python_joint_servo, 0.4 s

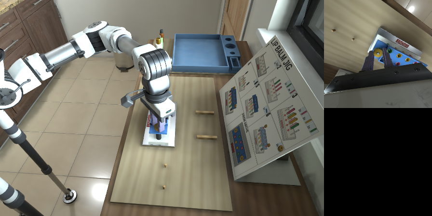R joints -19 98 79 101 80 100 85, 661 -264 104, 0 1 -100, -21 98 1, 25. Torso joints 604. Camera 509 -675 612, 27 66 -70, 92 -40 -3
arm.servo_j([-0.331, 1.713, 1.374, 1.759, 1.390, 1.742, 1.477])
arm.gripper.move(0.025)
torso.move(0.604)

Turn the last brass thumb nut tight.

arm.servo_j([-0.336, 1.744, 1.399, 1.760, 1.366, 1.711, 1.624])
arm.gripper.move(0.000)
